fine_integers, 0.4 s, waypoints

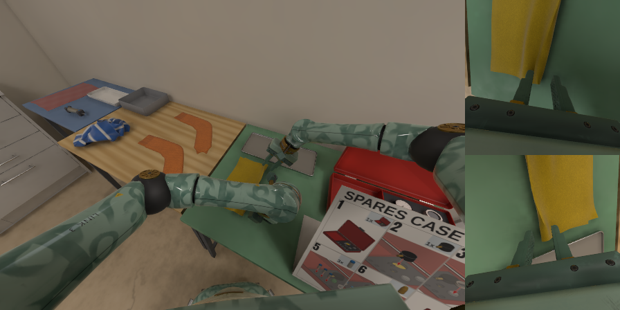R 548 -198 834, 7 39 -92, 49 79 37, 30. L 365 -83 834, 31 24 -92, -49 -78 -38, 30. Base. Head -5 48. Camera 150 -7 1358, 67 -6 -74, -9 -100 0
54818,-19850,83377,-7938,-29396,-6252,2997,36471,-8258,83361,-26681,8086,-3336,3025,0,0,0,-882,8363

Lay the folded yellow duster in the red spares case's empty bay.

53368,-20390,86737,-10426,-28581,-5836,3497,38380,-6925,86664,-26463,10490,-3581,3525,-7,2,0,-891,8363
